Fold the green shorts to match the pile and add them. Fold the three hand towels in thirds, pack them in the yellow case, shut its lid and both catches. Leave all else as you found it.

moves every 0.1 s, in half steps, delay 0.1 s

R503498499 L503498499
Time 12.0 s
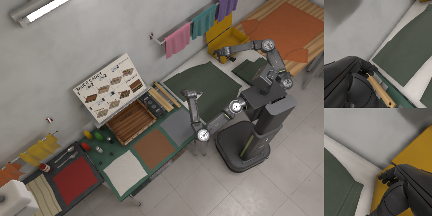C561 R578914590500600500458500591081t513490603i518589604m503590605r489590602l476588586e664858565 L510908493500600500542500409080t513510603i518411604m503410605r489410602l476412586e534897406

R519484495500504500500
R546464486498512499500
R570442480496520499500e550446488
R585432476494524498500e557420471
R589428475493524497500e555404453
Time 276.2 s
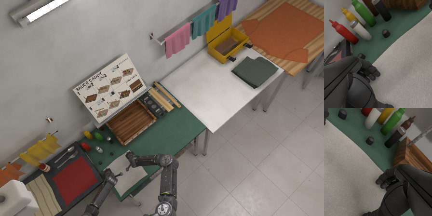C561 R398949380500600500435500576058t512504604i518574605m503574605r490575602l478575592e479869350 L364949352500600500565501424057t513496604i518426605m503425605r490425602l478427592e357881265

hold
hold
R500504500t500504500i500495500m500496500r500496500l499497500 L501506498t500495501i500504500m500504501r500505500l499502500
R504504501t500505500i500494500m500495500r500495500l499496500 L503506499t500494500i500505500m500505500r500506500l499503500
R506504502i500494500r500495500l499497500 L506506502l499501499
R507504503t500506500i500494500r500495500l500501499 L506506502t500495500i500505500m500505500r500505500l499499499
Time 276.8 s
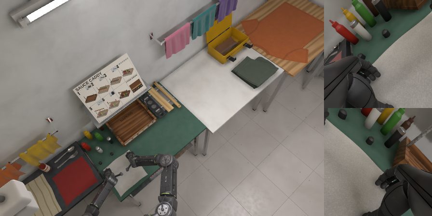C561 R398949381500600500435500576054t513505604i518569605m503574605r490571602l477569593e479869350 L364949352500600501565501424055t512495604i517429605m503426605r490430602l478431593e358881265

R507504503m500495500r500495500l500502498 L507506503t500494500m500505500r500505500l499497498
R509504506t500506500i500495500m500495500r500495500 L509506504t501494500i501505500m500505500r500505500l499497498
R509504506i500495500m500495500r500495500l499506498 L509506504i501505500r500505500l499492498
R509504506t499506500m500495500r500495500 L509506504t502494500i501505500m500505500r500504500
R509504506i499495500m500495500r500495500 L509506504t502494500i501505500m500505500r500504500
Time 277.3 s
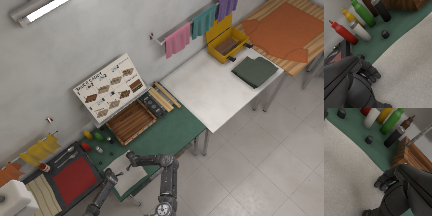C561 R399949381499600500435500576045t514509604i518565605m503567605r490563602l477573592e480869350 L364949353500600501565501424048t510493604i517431605m503433605r490437602l477428593e359881266

R509504506t499505500i499495500m500496500r500495500 L511506504t502494500i501505500r500504500
R510504506t499505500i499495500m500496500r500495500 L511506504t502494500i501505500m500504500r500504500
R510504506t499505500i500495500m500496500r500495500 L511506504t502494500m500504500r500504500
R510504506t499505500i500495500m500496500r500495500 L511506504i501505500m500504500r500504500
R510504506t498505500i500494500m500496501r500495500 L511506504t503495500m500504500r500504500
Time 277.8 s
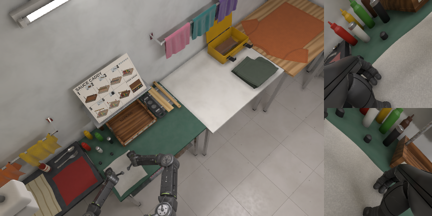C561 R400949382499600500435500576035t514513605i518561605m504561605r490556602l477575591e480869350 L365949354500600501565501424040t510489604i517434605m503439605r490442602l476424592e360881267

R510504506t498505500i499494500m500496501r500495500 L511506504t503495500i501505500m500504500r500504500
R510506506t499505500i499493500m500495500r500495500 L511506504t503495500i501505500m500504500r500504500
R510506506t499505500i499492500m500494500r500495500 L509506504i501505500m500504500r500504500
R510506506t500505500i499492500m500494500r500495500 L509506504t502496500i501505500m500504500r500504500
R511506504t500505500i499490499m500495500r500495500 L511506504t502496500i501505500m500504500r500504500
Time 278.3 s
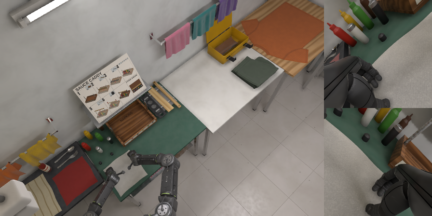C561 R401949383499600500435499576023t513520605i518556606m504554605r490548602l477575591e481869350 L367949355500600501565501424031t511485604i517437605m503445605r490449602l476424592e362881268

R511506504t500505500i499489499m500494500r500495500 Li501505500m500504500r500504500
Rt500505500i499488499m500494500 L512506503t502496501i501505500m500504501r500504500
Rt500505500m500494500 Lt501496501i501505500m500504501r500504500
R506506500t500505500m500495500 Lt501496500i501506500m500505500r500504500
Rt499505499 Lt503494500i500506500m500506500
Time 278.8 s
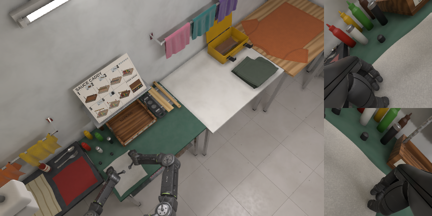C561 R402949384499600500435499576003t514527605i517542605m504544606r490542602l477575591e482868350 L368949356500600500565501424021t509480605i518443606m503451606r490455602l476424592e363881269

Rt499506499m500498499 Lt503494500i500506500
Rt499506499 Lt503494500i500506500m501506500
Lt501495500i500506500
Rt499506499 Lt500495500i500506500
Lt500495500i500507500m500504499
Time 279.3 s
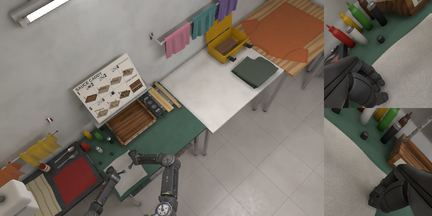C561 R402949384500600500435500576000t513531605i517541605m504541605r490542602l477575591e482868350 L368949357499600501565501424007t513473605i518452606m503455607r490457602l476424592e363881269

Rt499505499 Lt500495500
Rt500507497i500498499m500499499l500498501 Lt500495500
Rt500513495i500495498m500497499 Lt500495500
R502504501t501517493i499493497m500496498 L502506494i500501500m500503499
R502498501t501517494m500497499l501500500 L502502494t501494497i499504498m500505498
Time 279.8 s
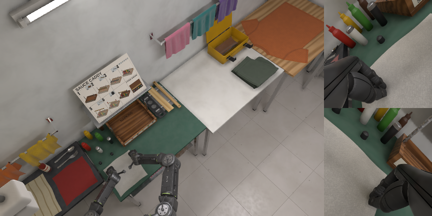C561 R402949384500600500435500576000t513532604i517539604m504540604r490542602l477574592e482868350 L368949357499600501565501424000t512466605i518457606m503455606r490457602l476424592e363881269

R500496500l500501500 L500500494t501489495i499508497m501506497l501501500
R499496497t500506498i501499500m500501501 Lt502485494i499509497m501506498
R496496494t501503499i501501500m500502501l500501500 L496498494
R495496491t501502499 L497498492m500503499l500501500
L495498491m500503498
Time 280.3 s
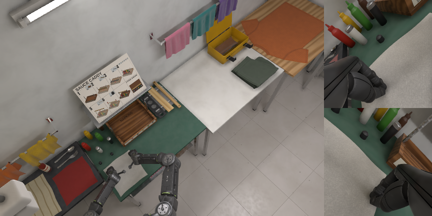C561 R402949384500600500435500576000t512533604i517541605m503540605r490542602l477575592e482868350 L368949356500600500565500424000t512463604i518458605m504459605r490457602l477425592e362881268

R494498493 L495498491t502488495
R496498494i501501500 Ll500501500
R494498493 L496498494t502488495
L496498494
Ri500501500 Ll500501500
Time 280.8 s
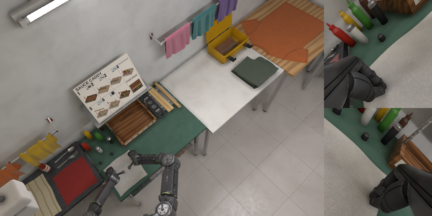C561 R401948384500600500435500576000t512532604i518540605m503541605r490542602l477575592e481868350 L367949355500600500565500424000t512463604i518458605m503459605r490457602l477427592e361881267

Lt502491497i499507498m500502499
Lt501498499i499503499m500501500
Lt501499499i500502499
Lm500501500
hold
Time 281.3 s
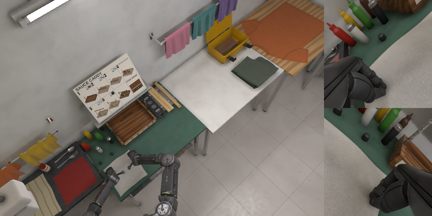C561 R401948383500600500435500576000t512532604i518540605m503541605r490542602l477575592e481868350 L367949355500600500565500424000t512466604i518459605m503459605r490457602l477428592e361881267

hold
R500498496 L500498496
R498498495 L498496495
hold
R496498494 L496496494
R496498494 L496498494
R494498493 L495498491
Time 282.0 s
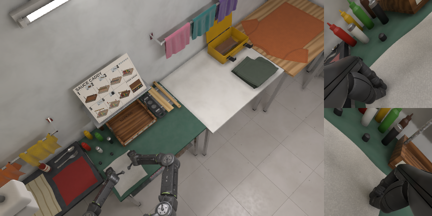C561 R401948383500600500435500576000t512532604i518540605m503541605r490542602l477575592e481869350 L366948355500600500565500424000t512466604i518460605m503459605r490457602l477428592e360881267

R497498492
R497498492 L497498492
hold
L498498495i500499500
R499498497
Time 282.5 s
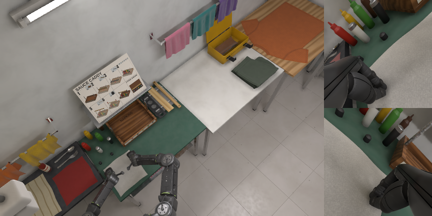C561 R400948382500600500435500576000t512532604i518540605m503541605r490542602l477575592e481869350 L365948354500600500565500424000t512466604i518460605m503459605r490457602l477428592e359881266

Lt500497498
hold
Lt500497499
hold
Ri500502500r499501500l500501500 Lm500500499
R498496499t500492501i501513503m499512503r499508502l500504499 L496498499t500508502i502487503m499488503r498489503l500496499
R496494500t500472502i503534503m499528504r497531504l500508497 L496496500t500530503i502468504m498467504r498473505l499490497
R493494502t500459499i501546499m500543500r498540501l499511495 L493494502t501543499i502455500m500460502r499458500l500487495
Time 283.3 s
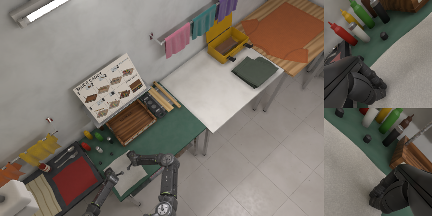C561 R399948382500600500435500576017t512523606i519551608m503553608r488553605l476579590e480869350 L365948354500600500565500424015t511476606i520449608m502448608r488446605l477424591e359881266

R491494501t500466497i499536497m500534498r500532499l500508496 L493494502t501535497i499466498m500463498r499470498l500491497
R491494501i498523495m501521497l501505497 L490496503i498478495m501473495r500483497l501495498
R493494502i499511497m501510498r502510497e486492503 L493494502m502489497r501490498l500498499
R493492502t501498500i500506498m501504499 L491494501m501498499l500498499
R493494502 L493494502t501500500
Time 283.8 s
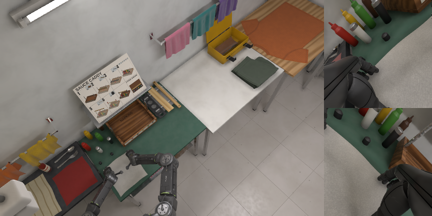C561 R398947383500600500435500576081t512489603i518588604m503589605r489588603l477588586e479868350 L364947355500600500565500424080t512511603i518414605m503409605r489411603l477414587e359881266

R493494502 L491494501i500497499r501499499
R493494502 L493494502
R493492502 L493494502
R493494502 L493494502
R492494503 L493494502
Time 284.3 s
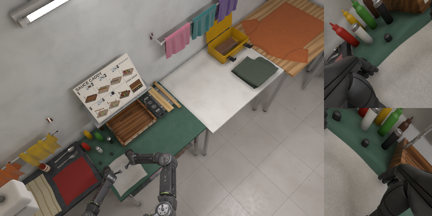C561 R396946384500600500435500576081t513489603i518589604m504589605r489590602l477588586e477867350 L362947356500600500565500424080t513510603i518412605m503410605r490410602l476412586e359880267

R492498503 L492496503
R491498505 L492498503
R491500505 L493500506
R493498506 L494500504
R493498506 L494498504
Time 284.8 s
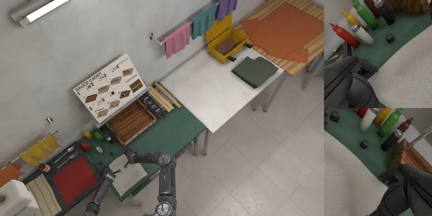C561 R395946386500600500435500576081t513489603i518589604m504589605r489590602l477588586e475867350 L360947357500600500565500424080t513510603i518412605m503410605r490410602l476412586e360880268

R494498504 L494498504
R494498504 L493498506
R494498504 L493500506
R493500506 L494500504
R491500505 L494500504
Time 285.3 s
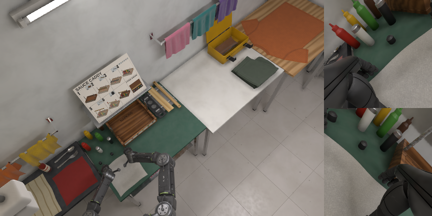C561 R393946387500600500435500576081t513489603i518589604m504589605r489590602l477588586e473867350 L359947359500600500565500424080t513510603i518412605m503410605r490410602l476412586e363880269

R493500506 L492498503
R495500502 L495500502
R498502499 L498502499
R501504498 L501504498
R501506496 L500506496
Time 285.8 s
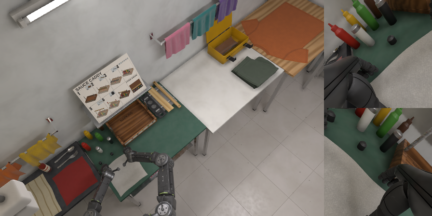C561 R392947389500600500435500576081t513489603i518589604m504589605r489590602l477588586e472868350 L358947360500600500565500424080t513510603i518412605m503410605r490410602l476412586e364879270

R500506496 L500506496
R500506496 L500506496
R499506497 L500506496
R501506498 L500504496
R501506498 L500504496
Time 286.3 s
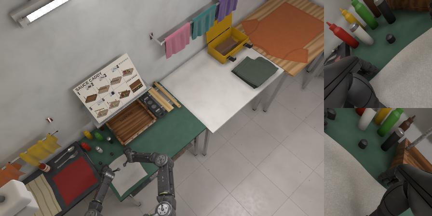C561 R392949389500600500435500576081t513489603i518589604m504589605r489590602l477588586e471869350 L358949360500600500565500424080t513510603i518412605m503410605r490410602l476412586e365880270

R501504498 L500506496
R499504497
R499504497
Rm499500500 Lm500501501
hold
Rm500500501
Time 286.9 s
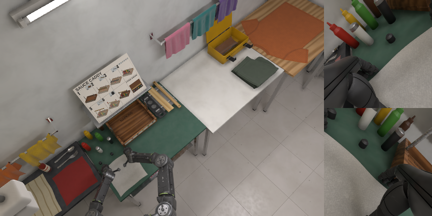C561 R392949388499600501435499576081t513489603i518589604m503589605r489590602l477588586e471870350 L358949360499600501565501424080t513510603i518412605m503410605r490410602l476412586e366880270

hold
hold
Lm500501501
Rm500501500
hold
hold
hold
Lm500501501
hold
Rm501501500
hold
Rm501502501
hold
hold
hold
hold
Rm500502499
hold
hold
hold
Lm501501501
hold
Rm501502500
hold
hold
Lm500501501
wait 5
Rm500503501
hold
hold
hold
Lm500501500
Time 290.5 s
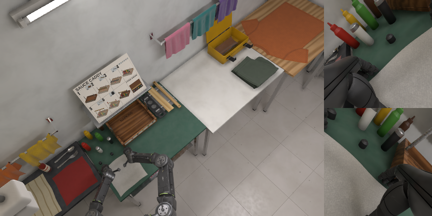C561 R392949388499600501435499576081t513489603i518589604m503589606r489590602l477588586e471870350 L358949360499600501565502424080t513510603i518412605m503410605r490410602l476412586e366880270

Rm501503499
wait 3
R502504494t500501500i500497501m500501500r500498500 L502504494t500496501i500501500m500502501r500501500l500501500
R505504493t500506501i500490501m500494500r500493500l500496503 L503506493t500491501i500507500m500508500r500507500l500505503
R506504491t500512501i500486501m500488500r500488500l500491505 L506504490i500511500m500513500r500512500l500508504
R506502491t500508501i500494500r500488500l500492504 L507504488t500493501i500510500r500512500
R509502488t500507501i500495500m500487501r500495500l500493503 L507504488t500492501i500505500m500513501r500505500
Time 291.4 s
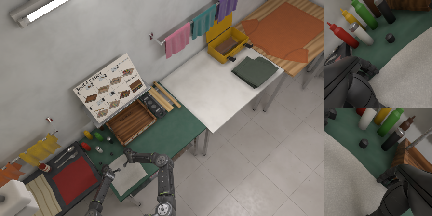C561 R393949388499600501435499576071t513498604i518578605m503584605r490578602l477580590e472870350 L358949360499600501565501424072t513504604i518422605m503416604r490421602l476420590e365881270

R509504488t500506500m500494500r500497500l500497501 L507504488t500493500i500504500m500507501r500504500l500502501
R508504490m500494500l500498501 L507504488m500506501l500503501
R506504490m500495500 L507506488t500495500
R506504490t500509500i500495500 L506506490m500506500
R506504490t500517500i500491500m500494500 L504506489e498496499
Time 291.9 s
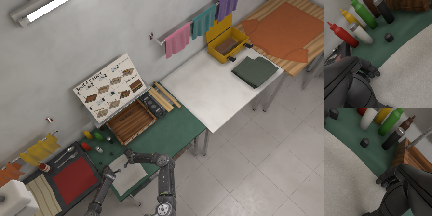C561 R394949387499600500435499576060t513504604i518574605m503578605r490575602l477577591e473869350 L360949358499600501565501424063t513498604i518425605m503418605r490425602l476424591e363881269

Rt501519499i500490500m500493500 Le497496501
R504504495t501512500i500496500 L503506493t500496500i500502500m500501500
Rt500504500i500501500 Lt500491500i500505500m500503500
Rt500498500i500504500m500501500 Lt500489500i500506500
Rt500496500i500504500 Lt500493500i500504500
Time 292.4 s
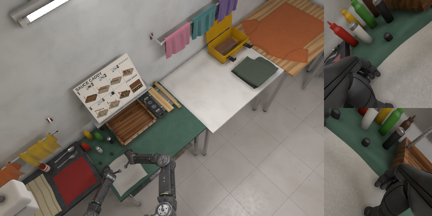C561 R395949386500600500435500576044t513514605i518568605m503572605r490575602l477577591e474869350 L360949358500600500565500424056t513494604i518428605m503422605r490425602l476424591e362880269

Rt500495500i500504500 Lt500495500i500501500
Rt500494500 Lt500498500
Ri500503500m500501500 Lt500499500i500499500
R501502498t500493500i500504500m500502500r500501500l500501500 L497502497t500500501i500497501m500500501r500499500
R501496498t499487501i500509501m500508501r500507501l500505498 L497498497498500499500t500507501i500491501m500495501r500493501l500495498
R501492498499500497500t500480500i500515500m500514501r500513500l500510496 L497494497t500514500i500487501m500490501r500488500l500491496
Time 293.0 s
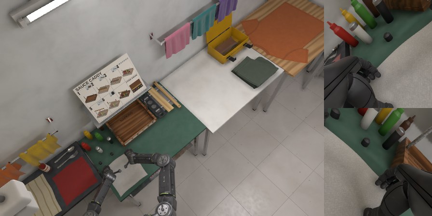C561 R395949386500600500435500576056t513508605i518575606m503576605r490578602l477578591e474869350 L360949358500600500565500424057t513495605i518427606m503423605r490423602l476423591e362880269

R498486499t500482498i500514498m500514500r500510500 L498488499497500497500t500516498i500486499m500488500l500490495
R496486500497500497500r500508499l500507496 L498488499i500490498m500488500r500492499
R496488500t500496499 L497488501497500497500m500494499
R495492502497500497500r500502500 L495494502m500499500
R494496504497500497500 L494496504497500497500l500499500
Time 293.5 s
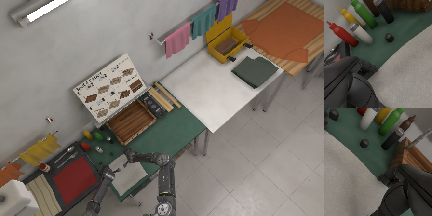C561 R394947387502600498435502576081t513490603i518586605m503590605r489590602l477585587e473868350 L360947358502600498565497424080t512510603i518411604m503409605r490410602l476413586e362879269

R493498506 L494498504497500497500
R493498506497500497500 L494498504497500497500
R494498504497500497500 L494496504496500499500
R494496504497500497500 L494496504496500499500
R495498502 L493498502
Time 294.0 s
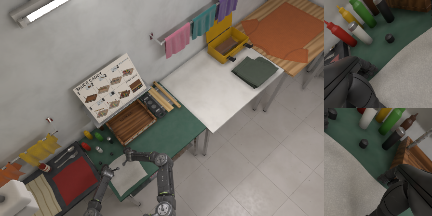C561 R393947388504600496435506576081t513489603i518586605m503590605r489590602l477585587e471868350 L358947360504600496565494424080t512511603i518411604m503410606r490410602l476412586e365878271

R497502501 L496502499
R498504499 L499504497
R499506497 L500506496
R501506498 L500506496
R501508496 L501506496
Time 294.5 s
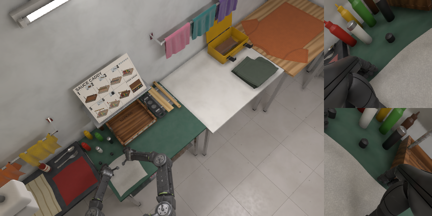C561 R392948389504600495435506576081t513489603i518586605m503590605r489590602l477585587e469868350 L358948361504600495565493424080t512511603i518411604m503410605r490410602l476412586e368878272

R501508496e487500499 L502508494
R499510497e488500497 L500512494m501500500
R499510497498500499500 L500512496499500497500
Rm501499501
hold
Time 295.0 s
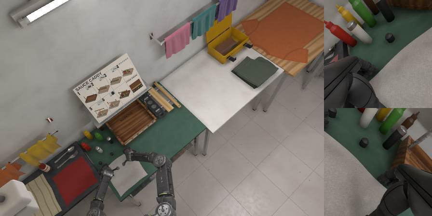C561 R392948388504600496435505576081t513489603i518586605m503590605r489590602l477585587e468868350 L358949361503600496565495424080t512511603i518411604m503410604r490410602l476412586e370878273

hold
hold
R501506496 L503508493
R502506494 L504506491m501500502
R505504493 L504506489m502500502
R506504491 L504506489
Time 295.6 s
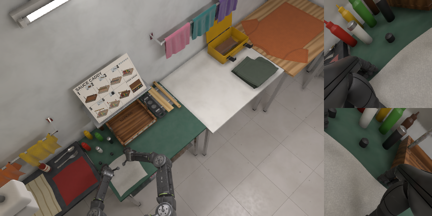C561 R392948388503600496435505576081t513489603i518586605m503590605r489590602l477585587e469868350 L358949360503600496565495424080t512511603i518411604m503409605r490410602l476412586e369878272

R506504490m502498502 L504506489
R506506490 L507506488m501503502
R506506490m502495502 L507506488m501504502
R506506490m502493501 L507506488m501506502
R507506488 L507506488m502508502
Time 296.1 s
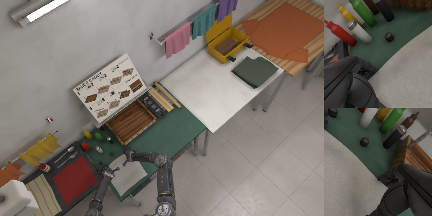C561 R393948388504600496435505576081t513489603i518586605m503595605r489590602l477586587e470868350 L359948359503600496565495424080t512511603i518411604m503405605r490410602l476412586e366879271

R507504488m501490502 L507506488m501510502
R507504488m501489502 L510506487m501512502
R507504488m501488502 L510506487m501514502
R507504488m501487502 L508506486m501515502
R509504488m500487502 L508506486m501515502
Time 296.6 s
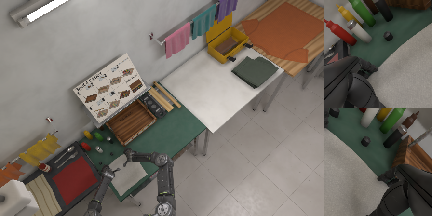C561 R394948386504600496435505576081t513490603i518586605m504593604r489590602l477586587e472868350 L360949358503600496565495424080t512511603i518411604m504405604r490410602l476412586e364879270

R509506488 L507506488m500515502
Rm500489502 L507506488m500515502
R506506490m499489502 Lm500516502
hold
Lm500515503
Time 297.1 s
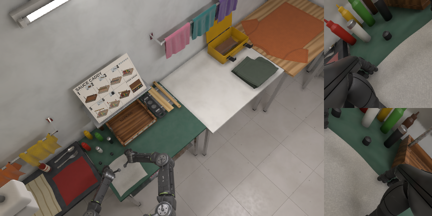C561 R395948385503600496435505576081t513489603i518586605m504591605r489590602l477586587e473867350 L361949357503600496565495424080t512511603i518411604m504409604r490410602l476412586e363880269

Lm499515503
Rm500488502
Lm499515503
R504500495t500505501i500496500m500491501r500494500l500495503 L504502491t500490501i500505501m499511501r500506500l500504502
R505490493499500497500t500511501i500491500m500487500r500489500l500490505 L504492489t500484501i500511501m500514500r500512500l501508504
R505480493500500500500t500512501i500491500r500489500l500490504 L504482489498500499500t500485501i500513501r500512500l500508504
R505472493t500512500m500489500r500489500l500496502 L504472491500500500500t500495500i500511500m500512500r500511500l500506503
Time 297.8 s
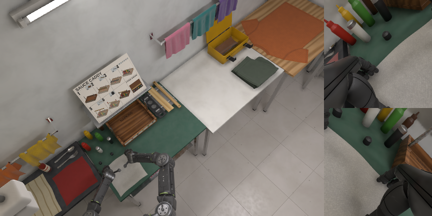C561 R395948385504600496435506576075t513495604i517581607m504584605r490584602l477581589e473867350 L361948357504600496565494424073t513502604i518417605m503415605r490417602l476416588e362880269

R506456490501500503500t500505500i500500499m500495500r500496500l500497501 L507456488502500501500t500497500i500504500r500506500l500507503
R514438482503502503500t500504500i500498499m500495500r500496500 L512438481504500501500i500499500m500500501l500503501
R518422475505502504500i500497500 L518422475505500504500t500492500i500501500m500501500l500504501e453470483
R523412470505500504500t500504500i500499500m500499500r500498500 L521412469505500504500t500499500m500503500e452464485
R523408468505500504500t500509500i500497500m500498500 L524410467505500504500t500497500i500501500m500502500e455462484
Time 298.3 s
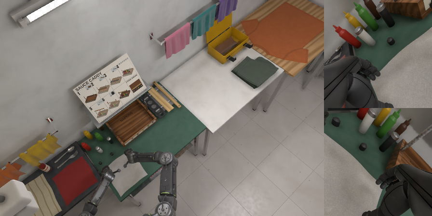C561 R398937382502600498435503576055t513506605i517573605m504572605r490574602l477575592e482861351 L363937354502600498565497424053t513491605i518426606m503425605r490427602l477427592e353875265

R525408469505500504500t500501500i500499500m500499500 L524410467505500504500t500503500i500501500m500502500l501500500e461458489
R523410468505500504500t500498500 L523408468505500504500t500502500i500501500l501500500e465444495
R523410468505500504500 L523408468505500504500e470426501
R523410468505500504500 L523408468505500504500l500499499e474410505
R525408469505500504500 L523410468505500504500e478400502
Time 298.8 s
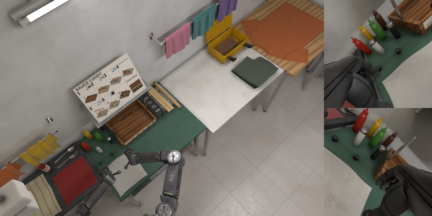C561 R403918376498600502435497576052t513508605i517572605m504572605r490573602l477575592e493854351 L368918348498600502565503424052t513493605i518428606m503428605r490427602l478429593e345862264

R521424474t500499500 L519424473l499499500e488414504
R514452482 L512452481l499499500e495446502
Le499476502
R500494496 Ll500499499
hold
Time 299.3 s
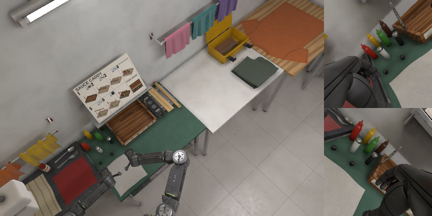C561 R406907373496600504435495576053t513507605i517572605m504572605r490573602l477575592e497851350 L371907344497600504565505424052t513493605i518428606m503428605r490427602l477429593e343851264

hold
hold
R501498496502500501500 Ll499496499
R497516501500500500500 L496516500e505498504
R487546510499500497500 L487548510498500499500e513504511
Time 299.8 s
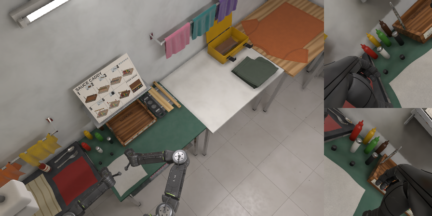C561 R406907373497600504435495576053t513507605i517572605m504572605r490573602l477575592e497851350 L371907345497600504565505424052t513493605i518428606m503428605r490427602l478431593e343851264

R480576518497500497500e460522510 L480576518497500497500l500499500e519522516
R476592523497500497500 L476592523495500496500e521542513
R475598525497500497500 L475596525e525562512
R476598523497500497500 L476598523497500497500l500499499
R479594520497500497500 L479594520
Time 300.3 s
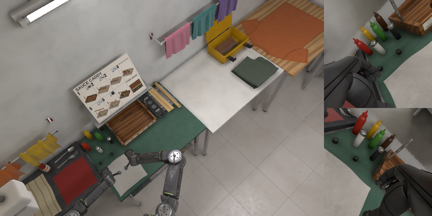C561 R401923377499600501435498576053t513507605i517572605m504572605r490573602l477574592e488856351 L367923349499600501565501424053t513493605i518428606m503428605r490427602l478429593e348859267

R486586514 L484586513499500497500
R490580509 L488580508
R491574507 L491576505l499496499
R494566504 L494568504
R495552502 L497554501
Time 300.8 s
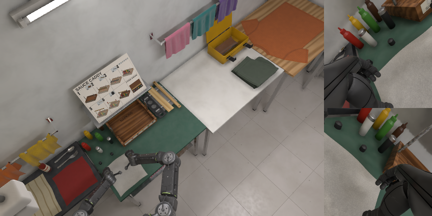C561 R399939380500600500435500576053t513507605i517572605m504572605r490573602l477574592e482863351 L364939352501600500565499424053t513493605i518428606m503428605r490427602l478431593e352868268

R498540499 L498540499
R501532498 L499532497l500499500e518530498
R501524496 L500524496e514528497
L500514496
hold
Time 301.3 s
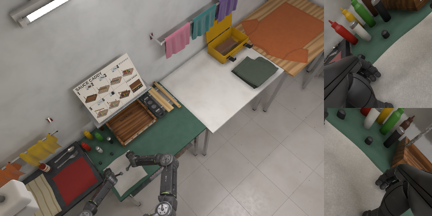C561 R398949381500600500435500576053t513507605i517572605m504571605r490573602l477574592e479869350 L364949353500600500565500424052t513493605i518428605m503428605r490427602l478429593e357875268

Rm500501500 Ll499499499
Ri500499500
Ll500499500
Rt500502500i500497500m500497501r500498500l500498500 Lt500497500i500503500m500503501r500503500l499497499
Rt500504500i500495500m500495500r500495500l500495500 Lt500495500i500505500m500505500r500505500l499499499
